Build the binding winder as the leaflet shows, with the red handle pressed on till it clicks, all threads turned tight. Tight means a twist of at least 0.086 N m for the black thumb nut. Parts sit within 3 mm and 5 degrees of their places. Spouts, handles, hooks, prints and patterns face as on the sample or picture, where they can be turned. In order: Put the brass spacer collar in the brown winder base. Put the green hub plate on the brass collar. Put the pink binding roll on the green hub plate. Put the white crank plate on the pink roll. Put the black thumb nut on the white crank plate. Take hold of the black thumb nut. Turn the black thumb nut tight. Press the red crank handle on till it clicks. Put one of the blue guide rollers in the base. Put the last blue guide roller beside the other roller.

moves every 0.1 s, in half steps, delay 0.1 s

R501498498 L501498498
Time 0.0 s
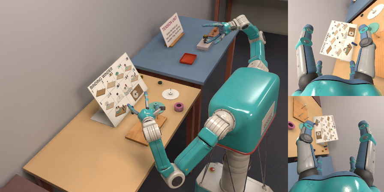C539 R582713644406512468466467588126t500427623i572500623m500572623r428500623e672755696 L483744531481509598595525516126t500573623i573500623m500427623r427500623e513808473

R503494499 L501494498
R503482499e496490500 L503482499e506484490
R503468499e494476500 L503468499e511468483
R503456497e496464500 L503456499e511456483
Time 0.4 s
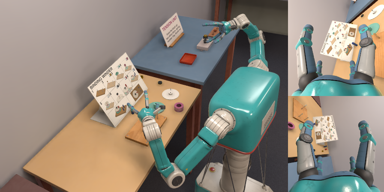C539 R582711644406512468466467588126t500427623i572500623m500572623r428500623e672754696 L483742531481509598595525516126t500573623i573500623m500427623r427500623e514807472

R503448499e494456500 L503448499e506448485
R500442500e494452500 L501442498e503444486
R501448498e496456499 L501448498e504450489
R501456498e498462499 L500456500e507458494
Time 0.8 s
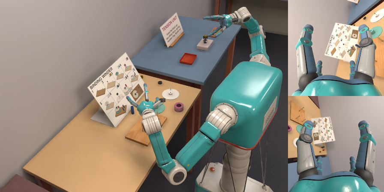C539 R582700644406512468466466588126t500427623i572500623m500572623r428500623e671745696 L483730531481509598595526516126t500573623i573500623m500427623r427500623e515795468

R500456500e498462499 L500456500e507458494
R500454500e498460499 L500454500e507456494
R500454500e498460499 L501454498e507456492
R500456500e501460498 L501456498e507456492
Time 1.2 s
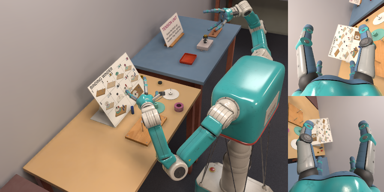C539 R582691644406512468466467588126t500427623i572500623m500572623r428500623e670736695 L483721531481509598595525516126t500573623i573500623m500427623r427500623e516785467

R502454501e498460499 L502456501e506456491
R500456500e498464499 L502458501e505458493
R500460500e498466499 L500460500e507460494
R501468498e500470500 L500466500e511464494
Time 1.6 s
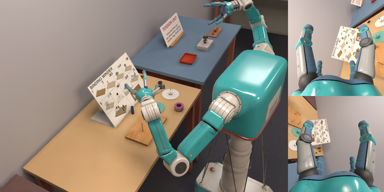C539 R582682644406512468466466588126t500427623i572500623m500572623r428500623e670727695 L483712531481509598595525516126t500573623i573500623m500427623r427500623e517776465

R501480498e500482500 L500478500e511476494
Le507492494
hold
hold
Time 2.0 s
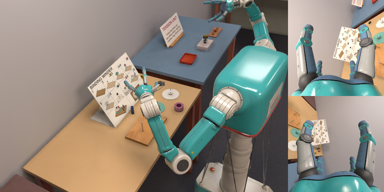C539 R582679644406512468466467588126t500427623i572500623m500572623r428500623e669723695 L483709531481509598595525516126t500573623i573500623m500427623r427500623e519770464

hold
hold
B500500502
B499500509
B498500521
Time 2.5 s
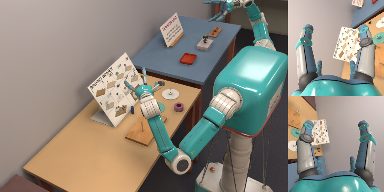C539 R582678644406512468466467588126t500427623i572500623m500572623r428500623e669723695 L482709531481509598595525516126t500573623i573500623m500427623r427500623e519770464

L504498495 B497500534
B496501545
R498498499 L501498498 B495502554
B494503564
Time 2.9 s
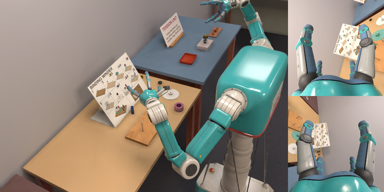C539 R576678640409512461459466585126t500427623i572500623m500572623r428500623e659723699 L487709519473509596594526524126t500573623i573500623m500427623r427500623e528770456

B493504572
L501496498 B493505579
L501498498 B493507584
R496498499 B493508587
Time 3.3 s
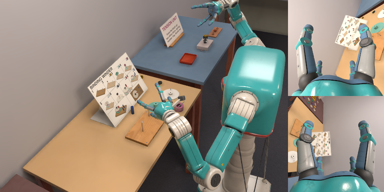C539 R564678631418512445444466576126t500427623i572500623m500572623r428500623e635723703 L499709495456509589588526540126t500573623i573500623m500427623r427500623e551770440

B492510587
B493512584
B494514582
L499498497 B495515576
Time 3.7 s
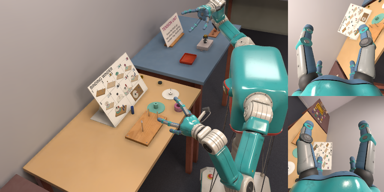C539 R553678617432512428429466562126t500427623i572500623m500572623r428500623e607723703 L519709470438509578577526558126t500573623i573500623m500427623r427500623e581770428

B496517568
L501496503 B498518559
R500498500 L497498501 B500519547
B501520531
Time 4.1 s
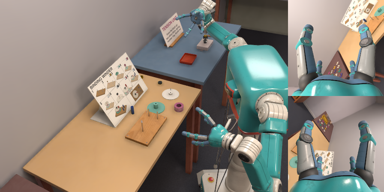C539 R546678604445512417419466549126t500427623i572500623m500572623r428500623e584722698 L538709453426509566566526571126t500573623i573500623m500427623r427500623e606770423

R501498503 B503521514
L499496504 B511522504
B525522496
B540521482
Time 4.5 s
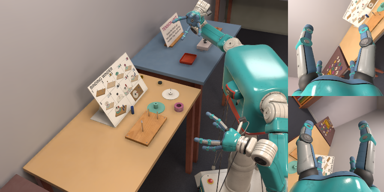C539 R542678597452512413416466542126t500427623i572500623m500572623r428500623e571723694 L546709446420509560560526576126t500573623i573500623m500427623r427500623e616770421

R487502501 B549519477
R494500504 B552518477
B549517477
B540517477
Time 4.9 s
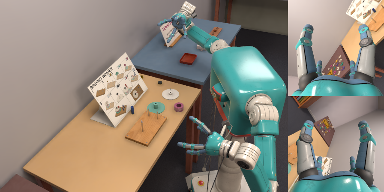C539 R521679594453513413415467541126t500427623i572500623m500572623r428500623e551723691 L526709444420509559559525577126t500573623i573500623m500427623r427500623e599770419

B525517477
L507496503
hold
hold
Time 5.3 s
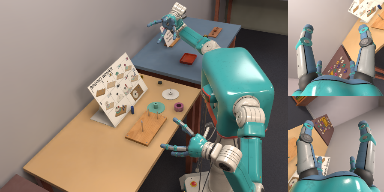C539 R512679595451513414416467543126t500427623i572500623m500572623r428500623e545723691 L512709444421509561561525575126t500573623i573500623m500427623r427500623e585770418

hold
R496498500
hold
hold
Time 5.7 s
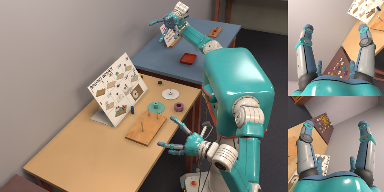C539 R513678596450513415417467544126t500427623i572500623m500572623r428500623e547723692 L512709445422509562562525574126t500573623i573500623m500427623r427500623e583770418

hold
hold
hold
R496512516502506494500t500508500i492500500m500492500r508500500 B500500500
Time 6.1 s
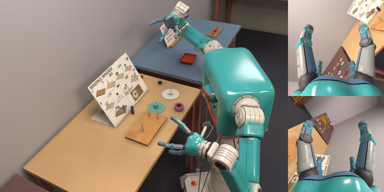C539 R513678596450512415417467544126t500427623i572500623m500572623r428500623e547723692 L512709445422509562562525574126t500573623i573500623m500427623r427500623e583770418

R489530534503510486500t500512500i488500500m500488500r512500500
R484546552504516480500t500511500i489500500m500489500r511500500
R473556562506520474500t500508499i490500499m500490499r510500499
R469564567507524473500t500506500i490500500m500490500r510500500
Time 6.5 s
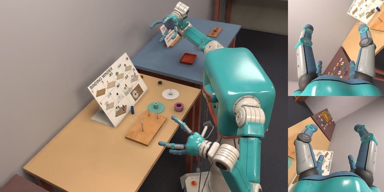C539 R511684603445519419418473550109t500439624i561500624m500561624r439500624e552726694 L513709445422509562562526574126t500573623i573500623m500427623r427500623e583770418

R471564568507524473500t500505500i489500500m500489500r511500500
R473564569507524471500t500506500i488500500m500488500r512500500
R470564570507524471500t500507500i489500500m500489500r511500500
R468564569507522471500t500508500i489500500m500489500r511500500
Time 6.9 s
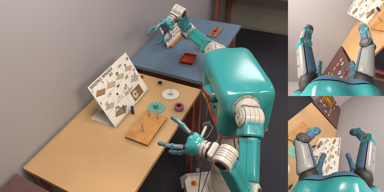C539 R504699618437535430423487563089t500446623i549500623m500549623r451500623e560733698 L512709445422509562562525574126t500573623i573500623m500427623r427500623e583770418

R470564570507522471500t500508500i488500500m500488500r512500500 L503498499
R471562568509524473500t500508500i488500500m500488500r512500500
R471562568509524473500t500509500i489500500m500489500r511500500
R470564570507524471500t500512500i494500500m500494500r506500500
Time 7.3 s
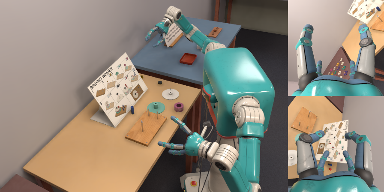C539 R497714633436552444433498574066t500456623i535500624m500535624r465500624e565737699 L512709445422509562562525574126t500573623i573500623m500427623r427500623e583770418

R468564569507524471500t500512500i496500500m500496500r504500500
R468564569507524473500t500504499i493500498m500493498r507500498
R470564570507524473500t500512496i479500492m500479492r521500492
R470564570507524471500t500504499i496500499m500496499r504500499
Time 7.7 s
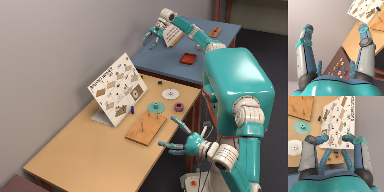C539 R490729648440568458448507585046t500468623i528500623m500528623r472500623e569737701 L512709445422509562562525574126t500573623i573500623m500427623r427500623e583770418

R468562569509524473500t500512497i489500496m500489496r511500496
R468562569509524473500t500498502i511500504m500511504r489500504
R470562570507524473500i510500503m500510503r490500503
R473558562507524473500
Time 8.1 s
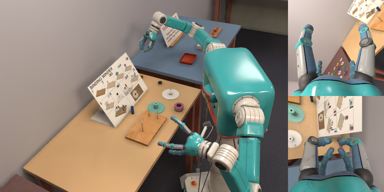C539 R483744663450582472465511593027t500477621i517500620m500517620r483500620e570734701 L512709445422509562562525574126t500573623i573500623m500427623r427500623e583770418

R477554551507522473500
R482552540506522474500
R482554534507520477500
R484570530507520477500
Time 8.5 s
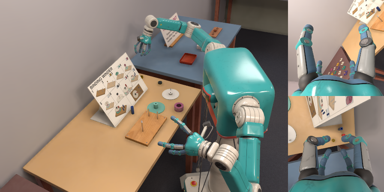C539 R478756675464592483484512598042t500472623i527500623m500527623r473500623e564732699 L512709445422509562562525574126t500573623i573500623m500427623r427500623e583770418

R487588527505520476500
R491600518506520474500
R494600509506522474500e463546479
R497598501508524475500e465550475
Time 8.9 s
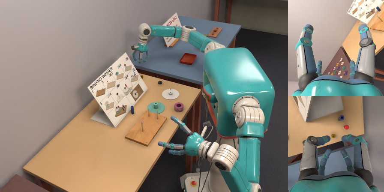C539 R476775681480598492500508600042t500472623i528500623m500528623r473500623e556738696 L512709445422509562562525574126t500573623i573500623m500427623r427500623e583770418

R499594497508522475500
R500574500506518479500 L499498502
R502548501503512486500
R502522501500506494500
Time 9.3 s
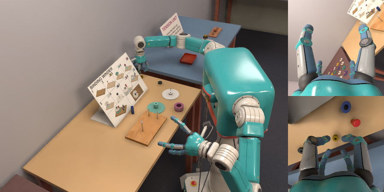C539 R475795681497600499517501599042t500472623i528500623m500528623r472500623e549747691 L512709445422509562562525574126t500573623i573500623m500427623r427500623e583770418

R503504499501502498500 L504496500
hold
hold
hold
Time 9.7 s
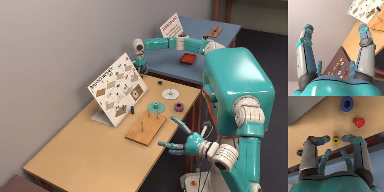C539 R476798681500600500520500598042t500472623i528500623m500528623r472500623e547748690 L512709445422509562562525574126t500573623i573500623m500427623r427500623e583770418

hold
hold
R502496501
hold
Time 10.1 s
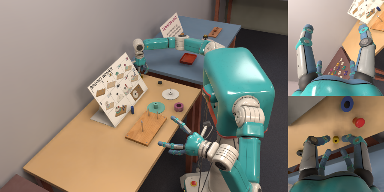C539 R476798681500600500519500598042t500472623i528500623m500528623r472500623e547748690 L512709445422509562562525574126t500573623i573500623m500427623r427500623e583770418

R500496500
R500496500
hold
R502504501t500505500i495500500m500495500r505500500
